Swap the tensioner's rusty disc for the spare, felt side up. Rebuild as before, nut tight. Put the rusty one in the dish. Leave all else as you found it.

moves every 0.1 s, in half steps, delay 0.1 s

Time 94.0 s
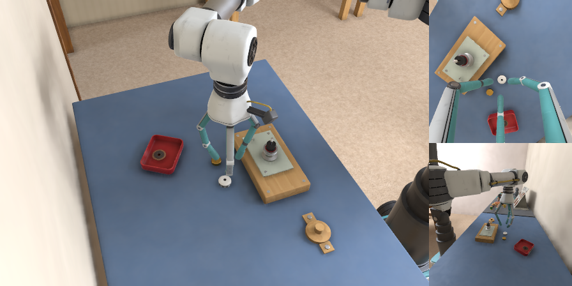C548 R509674391501600500414501448041t500473699i523513699m476514699e533609476

R500534496
R503518499
R503508499
hold
hold
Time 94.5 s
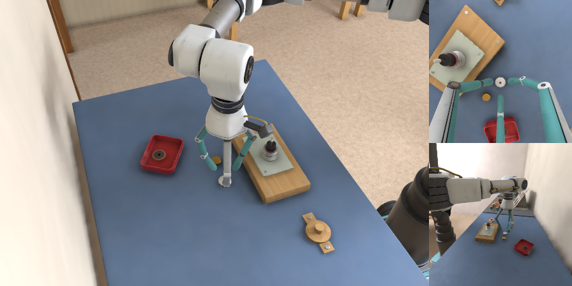C548 R508679391500600500414500448041t500473699i523513699m476514699e533611476

hold
R503516499
R503534499
R504540500
R503532499
R504518498
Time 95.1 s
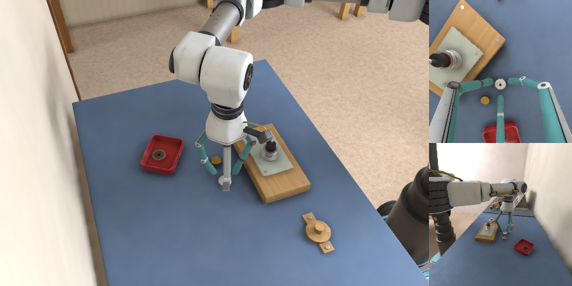C548 R509685391500600500414500448041t500473699i523513699m476514699e533614476

R504510498
hold
R503502499
hold
hold
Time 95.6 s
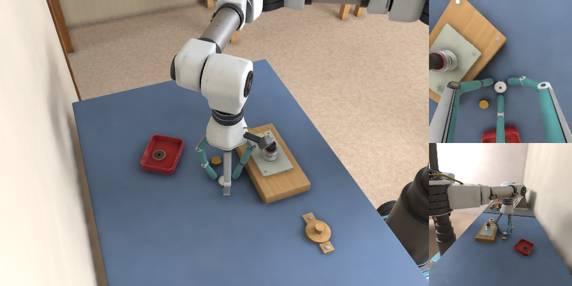C548 R509687391500600500414500448041t500473699i523513699m476514699e533615476

Rt500504500i497498500m503498500
hold
Rt500504500
Rt500504501i497499501m503498501
Ri497499501m503498501
Rt500505500i496498500m504498500
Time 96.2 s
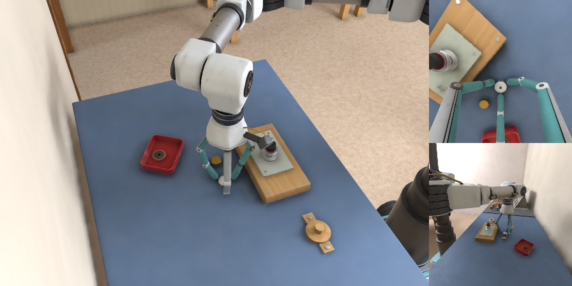C548 R509687391500600500414500448033t500478700i520511699m480512700e533615476

Rt500506500i495497500m505497500
Rt500506500i495497500m505497500
Rt500501500i499500500
Rt500504498i495497498m505497498
R501502498t500508497i490494496m510494496
Rt500512495i485491494m514492494
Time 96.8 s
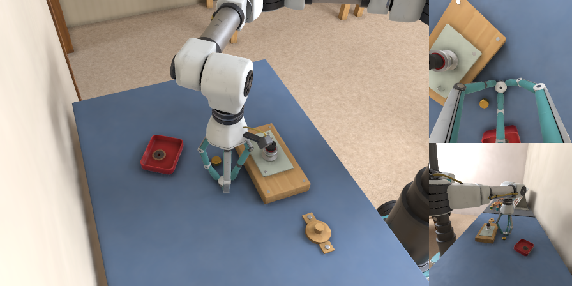C548 R509687391500600500414500448025t500482700i517510700m483510700e533615476

Rt500511496i486492495
hold
hold
R503494499
R503484499
R506460501
